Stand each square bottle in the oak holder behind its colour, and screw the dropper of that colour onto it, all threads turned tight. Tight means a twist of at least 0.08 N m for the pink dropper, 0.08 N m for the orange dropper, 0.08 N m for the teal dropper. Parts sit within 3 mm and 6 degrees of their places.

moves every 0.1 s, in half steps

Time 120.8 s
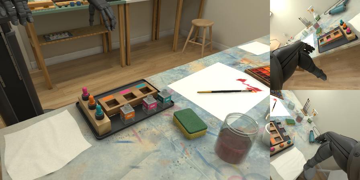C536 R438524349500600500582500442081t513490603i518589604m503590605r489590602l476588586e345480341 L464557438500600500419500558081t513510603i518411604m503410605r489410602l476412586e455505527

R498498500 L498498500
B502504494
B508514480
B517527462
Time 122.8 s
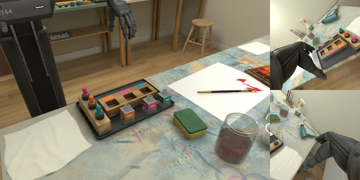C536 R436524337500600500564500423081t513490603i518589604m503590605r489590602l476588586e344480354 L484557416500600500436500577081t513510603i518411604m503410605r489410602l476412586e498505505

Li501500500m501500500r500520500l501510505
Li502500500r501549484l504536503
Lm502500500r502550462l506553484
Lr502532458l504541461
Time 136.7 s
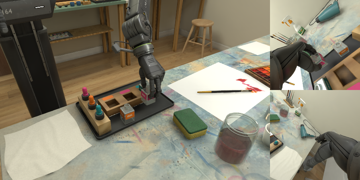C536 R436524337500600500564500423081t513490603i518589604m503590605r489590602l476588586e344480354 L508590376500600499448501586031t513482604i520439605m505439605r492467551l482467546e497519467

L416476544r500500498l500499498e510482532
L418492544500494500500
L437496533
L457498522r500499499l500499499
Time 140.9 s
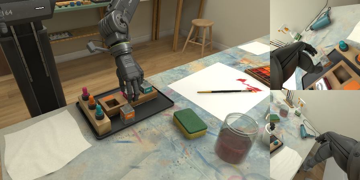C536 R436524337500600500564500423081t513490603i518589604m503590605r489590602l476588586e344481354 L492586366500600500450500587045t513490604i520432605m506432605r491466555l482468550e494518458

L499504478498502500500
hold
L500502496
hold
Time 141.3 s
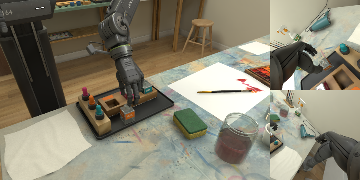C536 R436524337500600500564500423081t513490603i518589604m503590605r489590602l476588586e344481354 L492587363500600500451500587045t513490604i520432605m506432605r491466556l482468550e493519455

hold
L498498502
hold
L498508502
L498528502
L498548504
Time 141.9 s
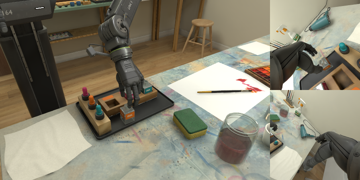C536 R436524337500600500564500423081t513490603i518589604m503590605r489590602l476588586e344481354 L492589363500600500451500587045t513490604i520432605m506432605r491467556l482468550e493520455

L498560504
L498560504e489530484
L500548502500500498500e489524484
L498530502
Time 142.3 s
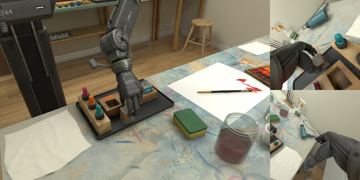C536 R436524337500600500564500423081t513490603i518589604m503590605r489590602l476588586e344480354 L492599363500600500451500587045t513490604i520432605m506432605r491467556l482468550e491524453

L498516502
hold
L500500502500500500500
hold
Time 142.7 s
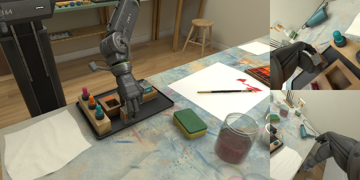C536 R436524337500600500564500423081t513490603i518589604m503590605r489590602l476588586e344480354 L492600363500600500451500587045t513490604i520432605m506432605r491467556l482468550e491526453

hold
L498498502t500497500i500503500m500503500
Lt500491500i500508500m500508500
Lt500488500i500512500m500512500
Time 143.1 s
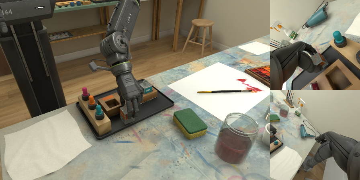C536 R436524337500600500564500423081t513490603i518589604m503590605r489590602l476588586e344480354 L492600363500600500451500587035t513485605i520438605m506437605r491467556l482468550e491526453

Lt500498500i500501500m500501500
Lt501493499i499502500m500502499r500500499l500499499
Lt501485497i499504499m499504498r500500497l501500498
L500496502t501482495i499508498m499508497l501500498
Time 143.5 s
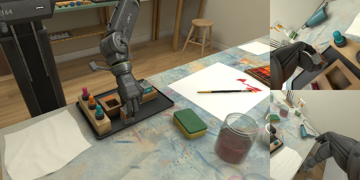C536 R436524337500600500564500423081t513490603i518589604m503590605r489590602l476588586e344480354 L492600363500600500451500587032t513482604i520438605m505438605r491466554l482467548e491526453

L500480502t501484496l501500498
L498458502t501483496i499511498m500510497r500500498l501500498
L494434504r500500498
L485422513500498500500r500500498l500500498
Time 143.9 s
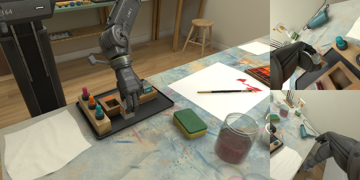C536 R436524337500600500564500423081t513490603i518589604m503590605r489590602l476588586e344480354 L492593363501600500451501587031t512483604i520439605m505439605r492467551l483467546e492523454

L461434532500494500500t501482496r500500498l500500498e513460521
L440460553500490500500
L437486557500490500500i499509498r500499498l500499499
L446500549500492500500
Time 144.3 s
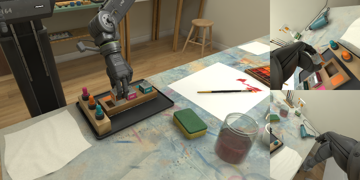C536 R436524337500600500564500423081t513490603i518589604m503590605r489590602l476588586e344480354 L483587371501600499447501585031t512483604i520439605m505439605r492466549l482467544e494518458

L462506534
L473506523
L485504513502498500500r500499499l500499499
L492504508
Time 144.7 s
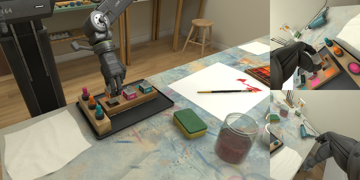C536 R436524337500600500564500423081t513490603i518589604m503590605r489590602l476588586e344480354 L479588374501600500446501584031t512483604i520439605m505439605r492465548l482466544e495519460

hold
hold
L498500502r500499499
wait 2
L498504502
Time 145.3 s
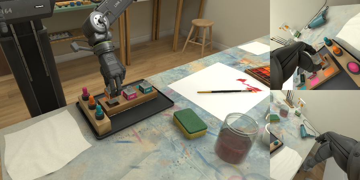C536 R436524337500600500564500423081t513490603i518589604m503590605r489590602l476588586e344480354 L479589374501600500445500584031t512483604i520439605m505439605r492464547l482465543e495519460

L498516500500500502500
L498528500
L498538500
L498538502
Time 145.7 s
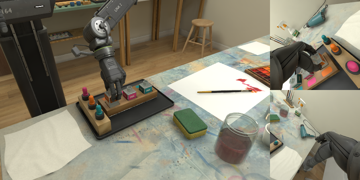C536 R436524337500600500564500423081t513490603i518589604m503590605r489590602l476588586e344480354 L479593374500600500445500584031t512483604i520439605m505439605r492464547l482465543e495521459

L498532502
L498522502
hold
hold
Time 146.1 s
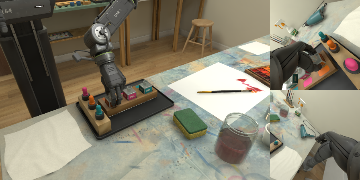C536 R436524337500600500564500423081t513490603i518589604m503590605r489590602l476588586e344480354 L479597374500600500445500584031t512483604i520439605m505439605r492464547l482465543e494524459

hold
L500500502498500500500t501486497i500507499m500507499
Lt500495500i500502500m500502500
Lt500501500i500499500m500499500
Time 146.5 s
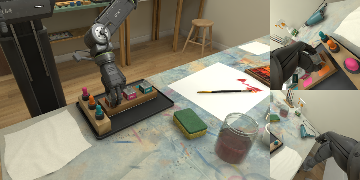C536 R436524337500600500564500423081t513490603i518589604m503590605r489590602l476588586e344480354 L479597374500600500445500584033t512484605i520439606m505438605r492464547l482465543e494525459

L498498502t500501500i500499500
Lt500502500i500498500m500498500
L498494502t500502500i500498500m500498500
L498486502t500504500i500496500m500496500
L498474502t500503500m500497500r500500501l500500501
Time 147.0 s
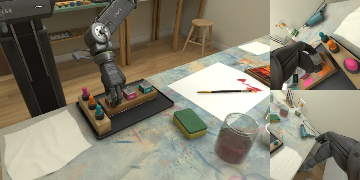C536 R436524337500600500564500423081t513490603i518589604m503590605r489590602l476588586e344480354 L479597374500600500445500584039t512487605i520436606m505436605r492464547l482465543e494524459

L500460502r500501504l500501503
L498448498t501500500r500501503
L493442482500502500500r500501505l501501504
L484442461500504500500r500501504l501501503
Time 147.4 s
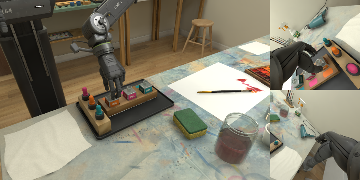C536 R436524337500600500564500423081t513490603i518589604m503590605r489590602l476588586e344480354 L478588373500600499446500584042t513488605i520434606m505434605r492466552l482467547e495521460

L473458433500506500500r500501504l500501503
L466472412500508500500r500500502e460490422
L466486418500508500500e458498424
L473494435l500500501e465498444
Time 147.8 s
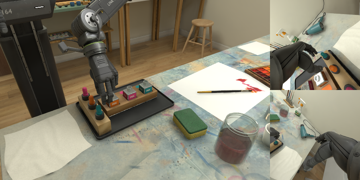C536 R436524337500600500564500423081t513490603i518589604m503590605r489590602l476588586e344480354 L474584361500600500449500586042t513488605i520434606m505434605r492466555l482468549e490519450

L482496459498504498500
L489496475
hold
hold
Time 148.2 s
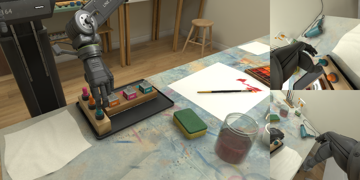C536 R436524337500600500564500423081t513490603i518589604m503590605r489590602l476588586e344480354 L472584355500600500450501587042t513488605i520434606m505434605r492466555l482468550e487519445

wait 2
L500500502
hold
L500510502
L500528502
L500546502
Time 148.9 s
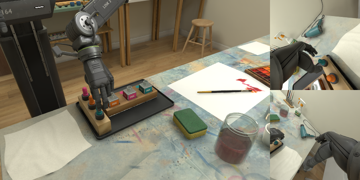C536 R436524337500600500564500423081t513490603i518589604m503590605r489590602l476588586e344480354 L472585355500600499450501587042t513488605i520434606m505434605r492466555l482468550e486520444

L498556502500502502500
L498554502
L500544504
L500528504500500500500
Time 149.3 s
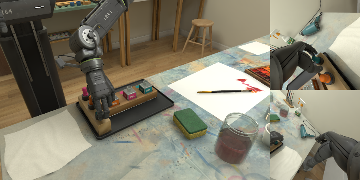C536 R436524337500600500564500423081t513490603i518589604m503590605r489590602l476588586e344480354 L472593355500600500451500587042t513488605i520434606m505434605r492466555l482468550e485525444

L500514504
hold
hold
hold
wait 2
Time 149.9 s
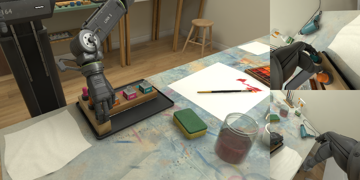C536 R436524337500600500564500423081t513490603i518589604m503590605r489590602l476588586e344480354 L472596355500600500451500587042t513488605i520434606m505434605r492466555l482468550e485526444

Lt500494500i500506500m500506500
Lt500489500i500511500m500511500
Lt500488500i500513500m500512500
Lt500489500i500506500
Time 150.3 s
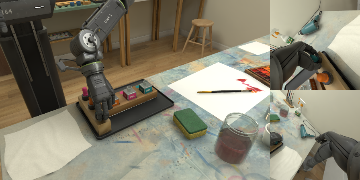C536 R436524337500600500564500423081t513490603i518589604m503590605r489590602l476588586e344480354 L472596355500600500451500587022t513479605i520444606m506444606r492466555l482468550e485526444

Lt500501500m500506500
Lt500495498i499504499m500502499
Lt501486496i499508498m499505497r500500498l501499498
Lt502478493i498511497m499508496
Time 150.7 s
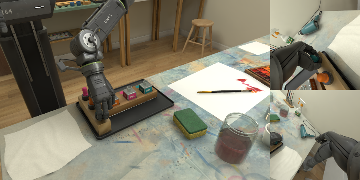C536 R436524337500600500564500423081t513490603i518589604m503590605r489590602l476588586e344480354 L472596355500600500451500587020t512478605i520445606m505446605r492466554l482467549e485526444

L498492502500494500500t502478493i498512496m499509496r500500498
L498482502500480500500i498513496m500510496r500500498l500500498
L498466500500462500500r500500498e487484479
L500450500500444500500r500500498l500500498e483476475
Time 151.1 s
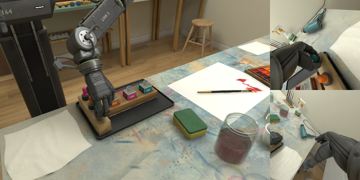C536 R436524337500600500564500423081t513490603i518589604m503590605r489590602l476588586e344480354 L472593355499600500440500580019t512478604i520445606m505446605r492466552l482467547e484526443

L500438502500432498500r500500498l501499498e474468463
L498432502500424500500e466448458
Re504498500 L507430512500422498500r500500498l500500498e462430456
L523434529500420500500e468414467
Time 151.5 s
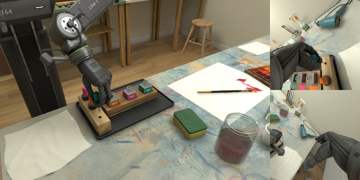C536 R436524337500600500564500423081t513490603i518589604m503590605r489590602l476588586e344480354 L472583356499600499413500549019t512478604i520445606m505446605r492466549l482466544e480518437

L549446556500420498500r500500498l500500498e483412489
L578464584500420500500e496408508
L597480606502420500500e503410522
L608492617502418500500m500509497r499499499l500499500e507422530
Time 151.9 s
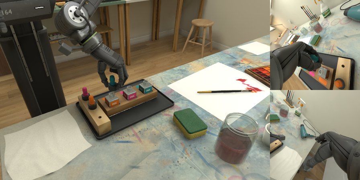C536 R435524337500600501564500423081t513490603i518589604m503590605r489590602l476588586e344480354 L482578366500600499401500513019t512478604i520445606m505446605r492466548l482466543e479503437

L612496621502418500500e505432530
L612496621502418500500e514454533
L599496607502428500500e520474535
L578496586502442500500e521492531
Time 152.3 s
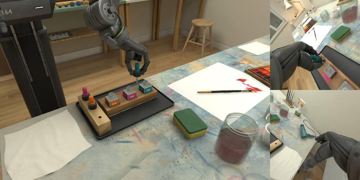C536 R436524337500600500564500423081t513490603i518589604m503590605r489590602l476588586e344480354 L500577385500600499405500469019t512478604i520445606m506446605r491465547l482465543e481494443

L553498560500460500500
L534500540500474500500
L519500525502484500500
L509502514
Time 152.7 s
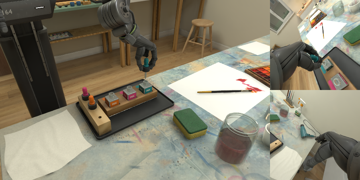C536 R436524337500600500564500423081t513490603i518589604m503590605r489590602l476588586e344480354 L507577393500600500413500451019t512478604i520445606m506446605r491465547l482465543e484494447

L502502506
L500502502500500498500
hold
hold
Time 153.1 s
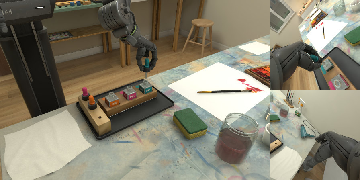C536 R436524337500600500564500423081t513490603i518589604m503590605r489590602l476588586e344480354 L507578393500600500413500450019t512478604i520445606m506446605r491465547l482465543e484494446

hold
L498514504
L498530504
L498548504
L498554502
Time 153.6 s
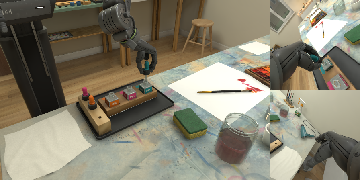C536 R436524337500600500564500423081t513490603i518589604m503590605r489590602l476588586e344480354 L507581393501600500413501451019t512478604i520445606m506446605r491465547l482465543e484497446

L498552502
L498544502
L498530502
L498518502500508500500
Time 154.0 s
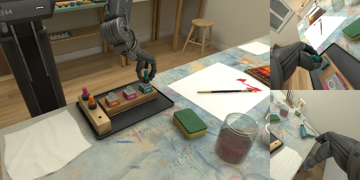C536 R436524337500600500564500423081t513490603i518589604m503590605r489590602l476588586e344480354 L507589393500600500413500450019t512478604i520445606m506446605r491465547l482465543e484502444

L500506502500546502500
L500502504500590502500t503478493m499509496r500499499e537488560
L500502504500626502500e563510603
L498502502498642502500e577542637
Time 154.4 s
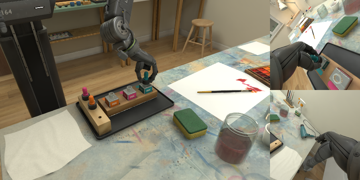C536 R435524337500600501564500423081t513490603i518589604m503590605r489590602l476588586e344480354 L507590393500600501401500487019t513478605i520445606m505447605r491464547l482465543e489501451

L498500500498648500500e573566653
L500500500498648500500e557568649
L500500500498650498500e538558630
Re504504498 L500502502498646500500
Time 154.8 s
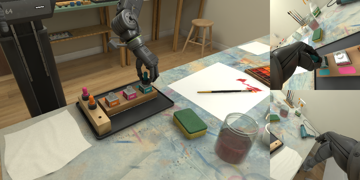C536 R436524337500600500564500423081t513490603i518589604m503590605r489590602l476588586e344480354 L507590393499600501423498564019t513477605i520445606m505447605r491464547l482465543e499510474

L500502502498630500500
L500502502496612500500
L502500500496596500500e502514510
L502500498496594500500e503552512
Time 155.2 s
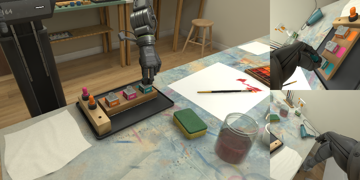C536 R436524337500600500564500423081t513490603i518589604m503590605r489590602l476588586e344480354 L507590393500600502481498598019t513477605i520445606m505446605r491464547l482465543e500510481

L502500500498598500500e501586512
L500500500498606502500
L498500500498620502500
L494502500498630504500
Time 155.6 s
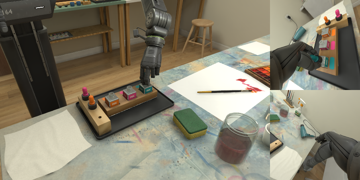C536 R436524337500600500564500423081t513490603i518589604m503590605r489590602l476588586e344480354 L508591393502600502537498593019t514477605i520445606m505447605r491464547l482465543e500523481

L494502500496602504500
L494500500496562506500
Lt500479493m500508497
L496500502500508502500
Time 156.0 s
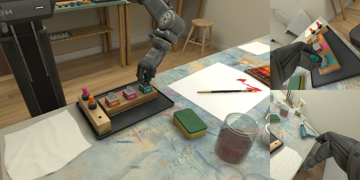C536 R436524337500600500564500423081t513490603i518589604m503590605r489590602l476588586e344480354 L508591393500600500573500568019t513477605i520445606m505447605r491464547l482465543e498528472

hold
hold
Lt501488497i499508498m500505498
L498500502500492500500t500499500i500501500m500501500
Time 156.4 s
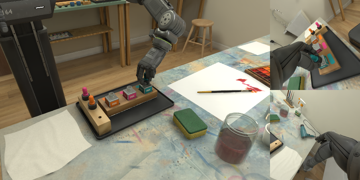C536 R436524337500600500564500423081t513490603i518589604m503590605r489590602l476588586e344480354 L508591393500600500574500568019t512477605i520445606m505446605r491464547l482465543e498528472

L498500502500454500500t500501500i500499500m500499500e510484536
L498498502502410498500t500501500i500498500m500498500
L498496504500386498500t501501500i500497500m500498500
L496494504498384500500t501502500i500497500m500497500
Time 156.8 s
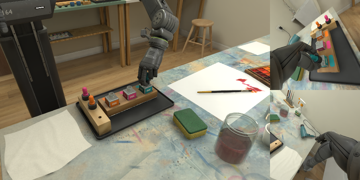C536 R436524337500600500564500423081t513490603i518589604m503590605r489590602l476588586e344480354 L508591393501600502544498590024t512479605i520442606m505444605r491464547l482465543e500524480

L494492502496390500500t501507500i499492500m500493500r500501502l500501502
L492494502496396502500t500506500i500494500m500493500r500502505l500501503
Re504500500 L492494500496400502500t500504500i500497500r500501504l501502503e500484508
L494496500496396502500t500501500i500500499l501501504e498520506
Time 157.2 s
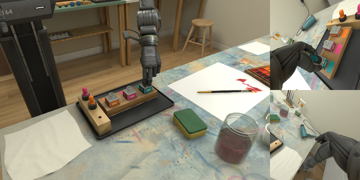C536 R436524337500600500564500423081t513490603i518589604m503590605r489590602l476588586e344480354 L507590393500600502486498599037t513485605i520435606m505437605r492466551l482466546e501516484

L498496500496382500500r500500502
L502494498496366496500l500500503e494530454
L502494498498354496500r500500502e491514426
L500494496498350496500r500500502e483490395
